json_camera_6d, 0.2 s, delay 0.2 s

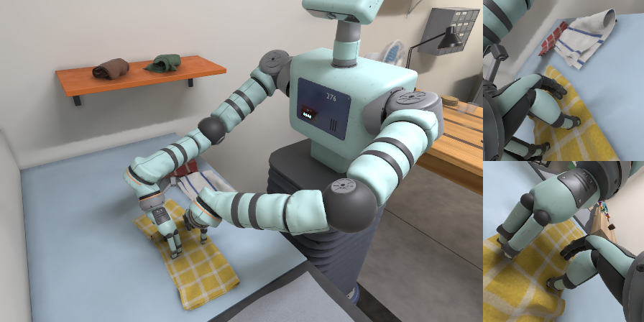R -186 222 760, -2 85 53, 59 44 -68, 50, tips 12 8 105, 18 70 105, 3 70 105. L -122 199 800, -4 84 55, 59 46 -66, 50, tips 12 -8 105, 18 -71 105, 4 -70 105. Base. Camera 1414, 3 -84 -53
{"right": {"position": [-0.186, 0.222, 0.760], "rotation": [0.811, -0.294, 0.506, 0.585, 0.443, -0.679], "gripper": 0.050, "thumb": [0.012, 0.008, 0.105], "index": [0.018, 0.070, 0.105], "middle": [0.003, 0.070, 0.105]}, "left": {"position": [-0.122, 0.199, 0.800], "rotation": [0.809, -0.292, 0.511, 0.586, 0.464, -0.664], "gripper": 0.050, "thumb": [0.012, -0.008, 0.105], "index": [0.018, -0.071, 0.105], "middle": [0.004, -0.070, 0.105]}, "base": [0.000, 0.000, 0.000]}

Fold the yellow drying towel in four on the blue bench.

{"right": {"position": [-0.186, 0.224, 0.762], "rotation": [0.811, -0.296, 0.505, 0.585, 0.443, -0.680], "gripper": 0.020, "thumb": [0.013, 0.028, 0.102], "index": [0.018, 0.057, 0.103], "middle": [0.003, 0.062, 0.104]}, "left": {"position": [-0.122, 0.200, 0.801], "rotation": [0.809, -0.292, 0.510, 0.586, 0.466, -0.663], "gripper": 0.019, "thumb": [0.013, -0.029, 0.102], "index": [0.018, -0.057, 0.104], "middle": [0.004, -0.061, 0.104]}, "base": [0.000, 0.000, 0.000]}
